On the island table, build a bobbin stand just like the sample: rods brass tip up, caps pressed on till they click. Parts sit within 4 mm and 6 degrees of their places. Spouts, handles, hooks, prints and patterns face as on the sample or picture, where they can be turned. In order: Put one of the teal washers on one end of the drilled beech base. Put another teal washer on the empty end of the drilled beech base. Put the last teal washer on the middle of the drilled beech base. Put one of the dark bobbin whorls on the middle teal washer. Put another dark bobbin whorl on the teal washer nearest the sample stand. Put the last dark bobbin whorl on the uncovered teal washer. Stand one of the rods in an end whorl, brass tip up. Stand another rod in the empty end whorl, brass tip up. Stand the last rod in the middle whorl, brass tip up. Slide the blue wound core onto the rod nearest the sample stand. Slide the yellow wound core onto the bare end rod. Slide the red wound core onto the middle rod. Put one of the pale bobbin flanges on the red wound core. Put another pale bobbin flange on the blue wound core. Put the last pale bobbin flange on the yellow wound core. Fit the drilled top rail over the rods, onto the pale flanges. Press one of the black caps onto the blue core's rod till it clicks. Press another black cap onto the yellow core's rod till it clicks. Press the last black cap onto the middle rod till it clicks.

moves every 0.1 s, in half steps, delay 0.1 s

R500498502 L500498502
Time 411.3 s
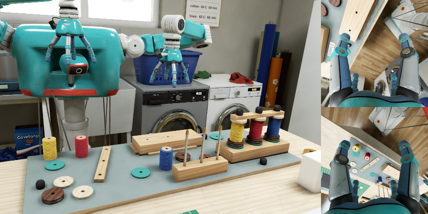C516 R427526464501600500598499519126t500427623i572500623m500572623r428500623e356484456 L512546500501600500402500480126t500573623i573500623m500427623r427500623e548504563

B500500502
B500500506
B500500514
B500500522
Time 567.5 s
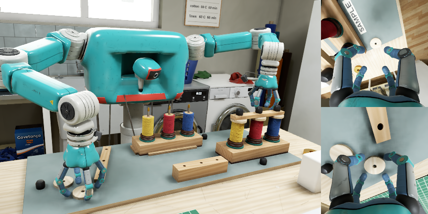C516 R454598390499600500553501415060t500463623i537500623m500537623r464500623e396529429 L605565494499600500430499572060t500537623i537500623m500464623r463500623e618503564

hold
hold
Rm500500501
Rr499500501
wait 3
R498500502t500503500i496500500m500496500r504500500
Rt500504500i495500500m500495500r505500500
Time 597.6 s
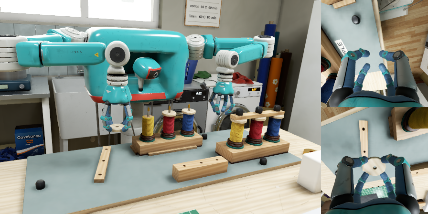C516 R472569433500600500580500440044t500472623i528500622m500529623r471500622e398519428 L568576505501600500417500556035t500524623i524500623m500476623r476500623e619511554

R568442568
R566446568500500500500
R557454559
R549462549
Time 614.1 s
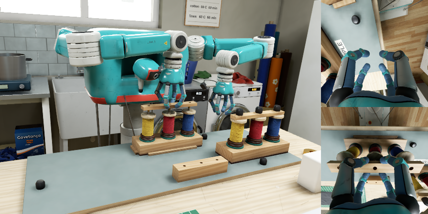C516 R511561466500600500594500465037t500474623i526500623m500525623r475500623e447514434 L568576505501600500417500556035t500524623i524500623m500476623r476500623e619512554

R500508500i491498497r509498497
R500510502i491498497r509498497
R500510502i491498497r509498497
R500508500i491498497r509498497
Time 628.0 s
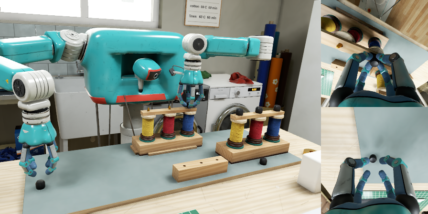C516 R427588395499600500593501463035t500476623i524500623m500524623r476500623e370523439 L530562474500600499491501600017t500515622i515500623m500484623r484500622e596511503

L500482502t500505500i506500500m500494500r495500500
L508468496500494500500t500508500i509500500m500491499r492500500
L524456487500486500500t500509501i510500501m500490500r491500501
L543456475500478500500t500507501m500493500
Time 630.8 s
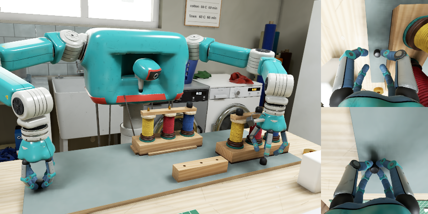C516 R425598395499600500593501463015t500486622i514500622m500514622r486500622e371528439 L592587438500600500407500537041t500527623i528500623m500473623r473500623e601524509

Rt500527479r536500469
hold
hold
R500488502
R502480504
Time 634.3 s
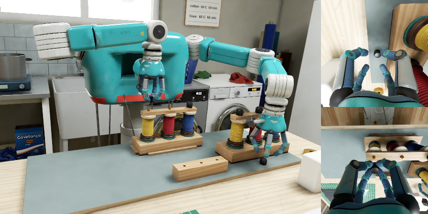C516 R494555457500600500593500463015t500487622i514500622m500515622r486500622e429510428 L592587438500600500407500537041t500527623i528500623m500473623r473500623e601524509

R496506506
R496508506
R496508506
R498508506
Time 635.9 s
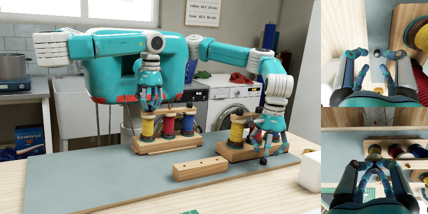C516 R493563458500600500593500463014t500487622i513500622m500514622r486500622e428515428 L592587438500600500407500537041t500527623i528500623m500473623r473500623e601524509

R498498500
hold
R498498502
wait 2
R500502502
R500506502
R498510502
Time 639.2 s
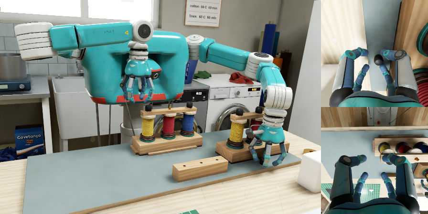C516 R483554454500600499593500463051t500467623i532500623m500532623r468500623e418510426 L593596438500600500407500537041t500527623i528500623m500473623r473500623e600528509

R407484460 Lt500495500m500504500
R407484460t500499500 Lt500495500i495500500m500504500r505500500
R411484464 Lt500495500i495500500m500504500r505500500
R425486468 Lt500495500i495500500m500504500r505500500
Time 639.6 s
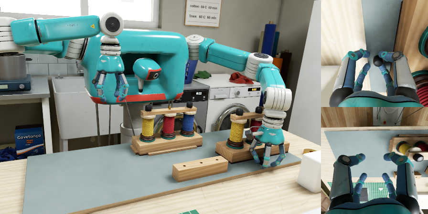C516 R463551445500600499593500463059t500464623i536500623m500537623r464500623e394509429 L592597438500600500407500537032t500522623i523500623m500476623r477500623e599529508

R441490474502500500500 Lt500499500i495500500m500504500r501500500
R458492483 Lt500501500i495500500m500504500r499500500
R476494491 Li495500500m500504500
R490496498 Li495500500m500505500
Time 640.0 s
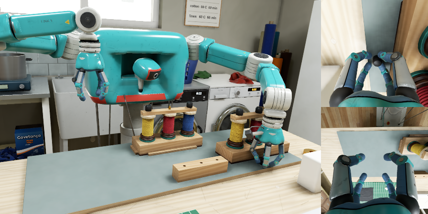C516 R449549439500600500593500463060t500463623i536500623m500537623r464500623e378507435 L592597438500600500407500537025t500520624i517500623m500481623r479500624e599529508

Li495500500m500505500
Li495500500m500505500
Li495500500m500505500
Li494500500m500505500
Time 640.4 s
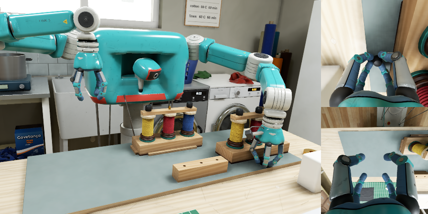C516 R448549438500600500593500463060t500463623i536500623m500537623r464500623e377507435 L592597438500600500407500537021t500520623i512500623m500486623r478500624e599529508

Li494500500m500505500
Li499500500m500505500
Li500500499
Lt500487494i480500487m500518489r520500491
Lt500476486i466500472m500531474r534500478
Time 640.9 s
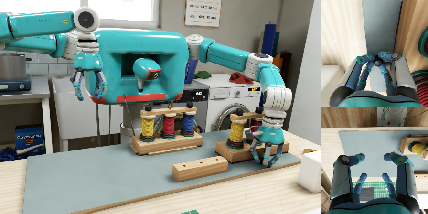C516 R448549438500600500593500463060t500463623i536500623m500537623r464500623e377507435 L592597438500600500407500537017t500520623i509500624m500490624r477500624e599529508

Lt500469479i460500460m500537461r541500467
Li464500463m500535464
Lt500471479i465500465m500533467
L500488502r541500467
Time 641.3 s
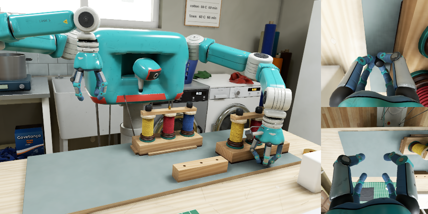C516 R448549438500600500593500463060t500463623i536500623m500537623r464500623e377507435 L592597438500600500407500537010t500518623i504500622m500494621r479500623e599529509

L500478502
L500462500
L498446502
L500426502
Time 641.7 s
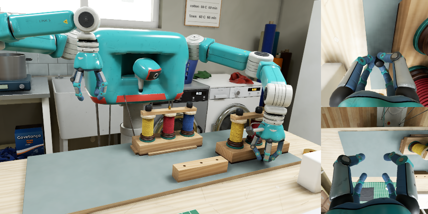C516 R448549438500600500593500463060t500463623i536500623m500537623r464500623e377507435 L592593438500600500407500537010t500518622i504500622m500494621r479500623e600527509

L500410502
L498400504
L492396506m499533468r541500466
L472400511
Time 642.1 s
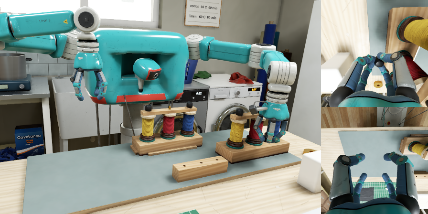C516 R448549438500600500593500463060t500463623i536500623m500537623r464500623e377507435 L592575438500600499407500537010t500518622i504500622m500494621r479500623e602517510

L452410517i466500466m499532468
L431424524m499532468
L417442530m499532469
L409456534m499532469
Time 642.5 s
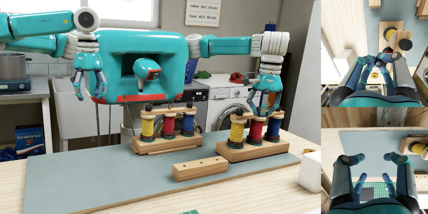C516 R448549438500600500593500463060t500463623i536500623m500537623r464500623e377507435 L582555442500600499407500537010t500518622i504500622m500494621r479500623e602508511

L403468536m498532469r541501466
L401478536i466501466m498532469
L401484536i466501466m498532469
L399486535500500500500m498532469r541501465
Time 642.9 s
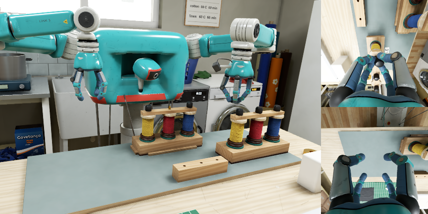C516 R448549438500600500593500463060t500463623i536500623m500537623r464500623e377507435 L561548449500600499407500537010t500518622i504500622m500494621r479500623e600504509

L399488535m498532469r541501465
L401490536i466501467m498532470r541501465
L399492537i466501467m498532470r541501466
L401496536i466501467m498532470r541501466
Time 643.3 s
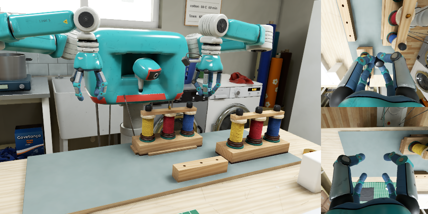C516 R448549438500600500593500463060t500463623i536500623m500537623r464500623e377507435 L539546456500600499407500537010t500518622i504500622m500494621r479500623e593502502

L405504534t499471479i466501467m498532470r541501466
L423520528t499471479i466501467m497532470r541501466
L447532521t499471479i466501467m497532470r541501465
L474528511t499471479i466501468m497532471r541501466e482508488
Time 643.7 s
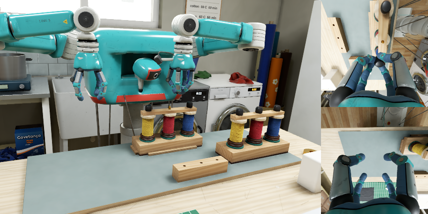C516 R448549438500600500593500463060t500463623i536500623m500537623r464500623e377507435 L518548463500600500407500537010t500518622i504500622m500494621r479500623e583501494

L492520504t499471479i466501468m497532471r541501466
L498510502t499471479i467501468m497531471r541501466
Lt499471479i467501468m497531471r541501466
Lt499471479i467501468m497531471r541501466
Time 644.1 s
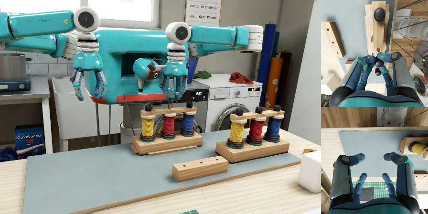C516 R448549438500600500593500463060t500463623i536500623m500537623r464500623e377507435 L515554464500600500407500537010t500518622i504500622m500494621r479500623e581503492

Lt499471479i467501468m497531471r541501465
Lt499471478i467501468m497531471r541501465
Lt499471478i467501468m497531471r541501465
Lt499471478i467501468m497531471r541501465
Lt499471479i467501469m497531472r541501465
Lt499471479i467501469m497531472r541501465
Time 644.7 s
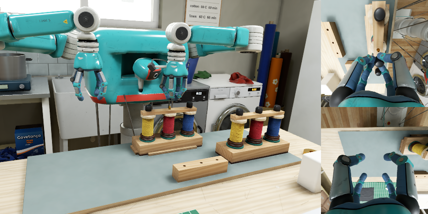C516 R448549438500600500593500463060t500463623i536500623m500537623r464500623e377507435 L515554464500600500407500537010t500517622i504500622m500494621r479500623e581503492

Lt499471479i467501469m497531472r541501465
Lt499471479i467501469m497531472r541501465
L498502500t499471478i467501469m496531472r541501464
L496506500t499471478i467501469m496531472r541501464
L494508500t499471478i467501469m496531472r541501464
L494508500t499471478i467501469m496531472r541501464
L494506502t499471478i468501469m496531472r541501464
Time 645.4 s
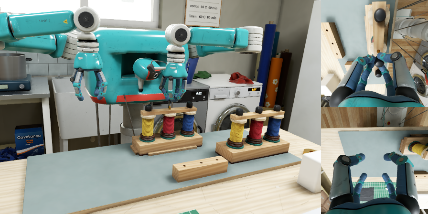C516 R448549438500600500593500463060t500463623i536500623m500537623r464500623e377507435 L514555464500600500407500537010t500517622i504500622m500494621r479500623e580504492

L494506502t499471478i468501469m496530472r541501464
L494508500t499471478i468501470m496530473r541501464
L496508500t499471478i468501470m496530473r541501464
L496506502t499471478i468501470m496530473r541501464
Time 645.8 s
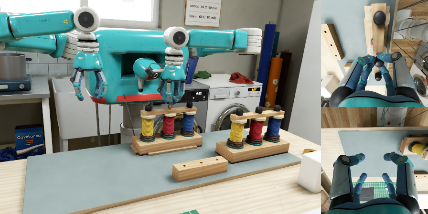C516 R448549438500600500593500463060t500463623i536500623m500537623r464500623e377507435 L513557463500600500407500537010t500517622i504500622m500494621r479500623e579505491

L498506502t499471478i468501470m496530473r541501464
L500508502t499471478i468501470m496530473r541501464
L500510502t499471479i468501471m496530474r541501464
L498510502t499471479i468501471m496530474r541501464
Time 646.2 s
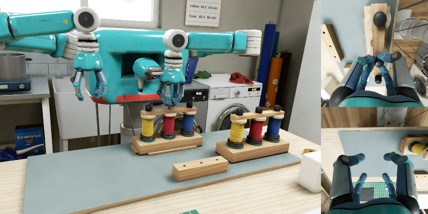C516 R448549438500600500593500463060t500463623i536500623m500537623r464500623e377507435 L513560463500600500407500537010t500517622i504500622m500494621r479500623e579507491

L498508502t499471478i468501471m496530474r541501464
L500508502t499471478i468501471m496530474r541501464
L500508502t499471478i468501471m495530474r541501464
L500498502t499471478i468502471m495530474r541501464
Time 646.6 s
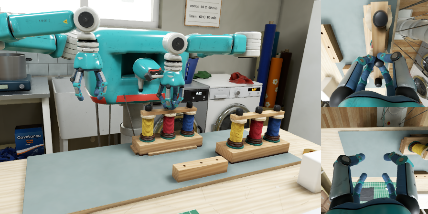C516 R448549438500600500593500463060t500463623i536500623m500537623r464500623e377507435 L513562463500600500407500537010t500517622i504500622m500494621r480500622e579508491

Lt499471478i468502471m495530474r541501464
Lt499471478i468502471m495530474r541501464
Lt499471478i469502471m495530474r541501464
Lt499471478i469502471m495530474r541501463
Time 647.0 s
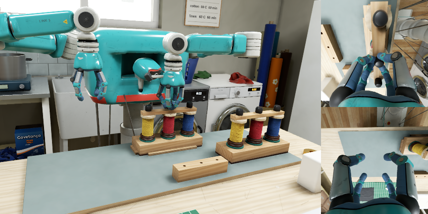C516 R448549438500600500593500463060t500463623i536500623m500537623r464500623e377507435 L513562463500600500407500537010t500517622i504500622m500494621r480500622e579508491

Lt499471478i469502472m495529475r541501464
Lt499471478i469502472m495529475r541501464
L500500502t499471478i469502472m495529475r541501464
L500506502t499471478i469502472m495529475r541501464
L500510502t499471478i469502472m495529475r541501464
L500512502t499471478i469502472m495529475r541501463
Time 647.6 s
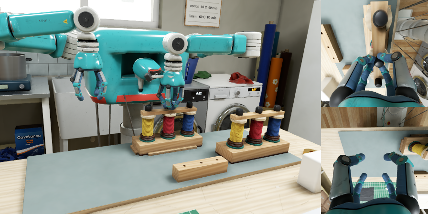C516 R448549438500600500593500463060t500463623i536500623m500537623r464500623e377507435 L513562463500600499407500537010t500517622i504500622m500494621r480500622e579508491

L500516502t499471478i469502472m495529475r541501463
L500520502t499471478i469502472m495529475r541501464
L500524502t500472481i464500463m500534465r539500470
L500526502
L502530502
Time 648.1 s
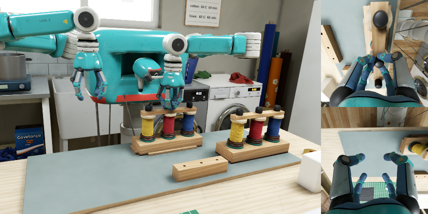C516 R448549438500600500593500463060t500463623i536500623m500537623r464500623e377507435 L512563463500600499407500537010t500517621i504500621m500494621r480500621e579508491

L502534502
L500498500500500500500
L502498500
hold
hold
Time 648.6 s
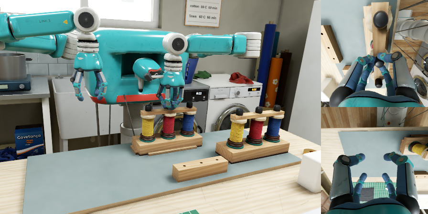C516 R448549438500600500593500463060t500463623i536500623m500537623r464500623e377507435 L513562463499600500407500537010t500518622i504500621m500495621r479500622e579508491

hold
hold
L500500502502500498500t500478487i471500474m500528476r533500479
Lt500492496i489500493m500511493r513500495
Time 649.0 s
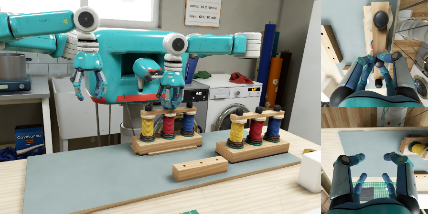C516 R448549438500600500593500463060t500463623i536500623m500537623r464500623e377507435 L513562463499600499407500537010t500518622i504500621m500495621r479500622e579508491

L500498502t500501500i501500500m500499500r499500500
L500496502t500502500i502500500m500498500r498500500
L502488502t500503500i503500500m500497500r497500500
L504478506t500499499i499500499m500501499r501500499
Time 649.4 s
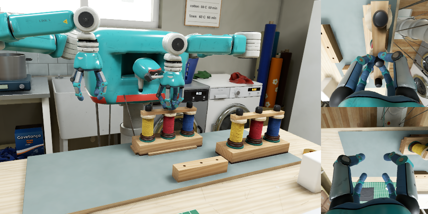C516 R448549438500600500593500463060t500463623i536500623m500537623r464500623e377507435 L513562463500600500407500537014t500520622i506500622m500492622r477500623e579508490

L512464518t500504500i506500500m500494500r496500500
L521452535t500514501i524500501m500478501r487500501
L533444549t500522501i532500500m500473502r482500501
L541442559t500518500i528500498m500477501r487500500
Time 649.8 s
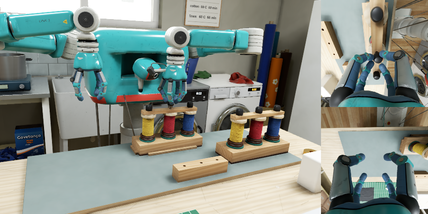C516 R448549438500600500593500463060t500463623i536500623m500537623r464500623e377507435 L515555467500600500407500537026t500526623i514500623m500487622r473500623e582504493

L537450555t500506500i515500500r495500500
L529460543t500497500i504500500m500494500r501500500
L519472528m500497500
L512482518
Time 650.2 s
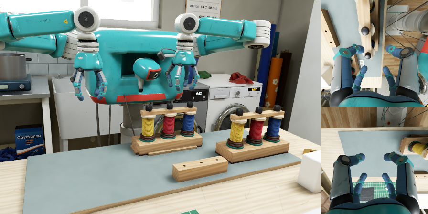C516 R448549438500600500593500463060t500463623i536500623m500537623r464500623e377507435 L523545478500600500407500537062t500540623i538500623m500465623r462500623e591498501

hold
L502496504
L500498502
hold
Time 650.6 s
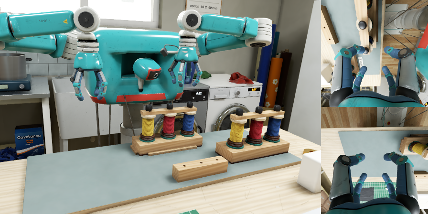C516 R448549438500600500593500463060t500463623i536500623m500537623r464500623e377507435 L525543481500600500407500537060t500537623i537500623m500464623r463500623e592497503

hold
hold
hold
hold
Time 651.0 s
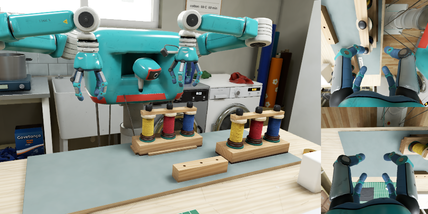C516 R448549438500600500593500463060t500463623i536500623m500537623r464500623e377507435 L525543481500600500407500537060t500537623i537500623m500464623r463500623e592497503

hold
hold
hold
hold
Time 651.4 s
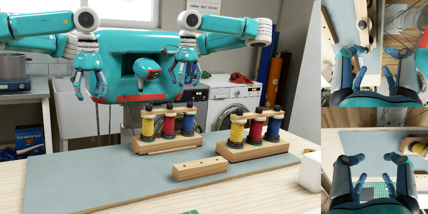C516 R448549438500600500593500463060t500463623i536500623m500537623r464500623e377507435 L525543481500600500407500537060t500537623i537500623m500464623r463500623e592497503

done
